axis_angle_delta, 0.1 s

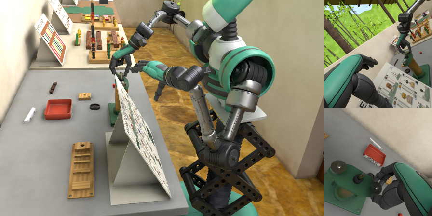R 472 -160 1009, -1 1 -100, 100 -4 -1, 23, tips 14 29 124, 24 66 125, 5 66 125, -10 40 61, -21 39 55. L 410 207 1118, 31 -52 -80, -41 69 -60, 96, tips 15 12 123, 21 -106 124, 4 -106 125, -13 -107 122, -28 -104 102. Base. Camera 578 1174 1536, -20 -86 -46, -98 19 7

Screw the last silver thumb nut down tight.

right position: 0.1 -0.2 -0.1; rotation: -0.01 0.02 -1.00 27.0; gripper: 0.8; thumb: 0.3 2.1 -0.7; index: -0.1 -1.0 -0.3; middle: 0.1 -1.0 -0.3; ring: 0.0 0.0 -0.2; little: 0.0 0.0 -0.1
left position: 0.0 -0.1 0.0
base: 0.0 0.0 0.0
